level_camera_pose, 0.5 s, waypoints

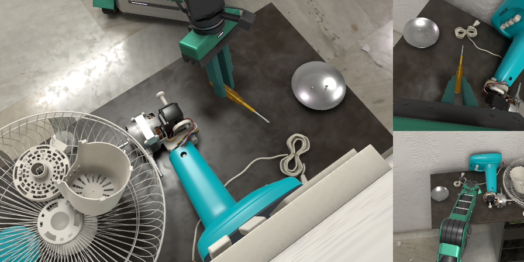R 55 851 415, 21 93 -31, -63 -12 -77, 17. Camera 901, 0 94 35, 100 0 0
R514713354521593469437488423017

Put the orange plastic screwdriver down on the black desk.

R522720349531592476438500421000
